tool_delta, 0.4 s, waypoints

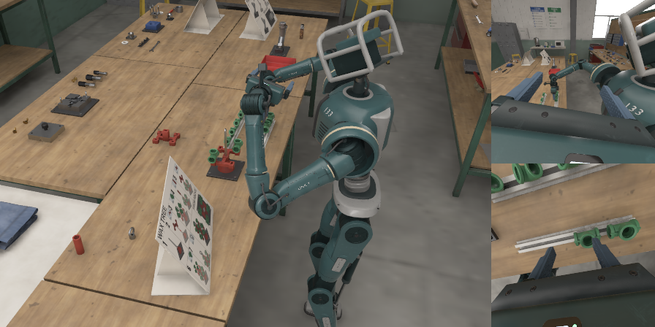R 102 1174 1940, -5 100 0, 26 1 97, 70. L 100 696 1397, 34 7 94, 91 22 -34, 110. Base. Camera 1283, 1 60 80, 100 -1 0

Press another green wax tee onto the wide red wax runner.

R496530519500494500500 L500500500 B500500500
